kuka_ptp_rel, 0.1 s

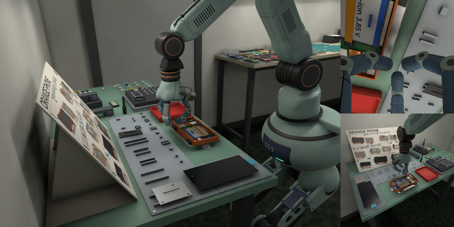R joints 4 14 102 1 52 8, 459 -29 46, 0 0 -100, 98 -20 0, 15, tips 0 -16 133, 13 8 133, -13 8 133. Torso joints 119. Base. Camera 739 673 394, -34 -86 -38, -92 38 -4

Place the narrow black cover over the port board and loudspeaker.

PTP_REL {A1 0.53, A2 1.42, A3 -2.42, A4 0.12, A5 1.08, A6 -4.29}
GRIP(14.4)
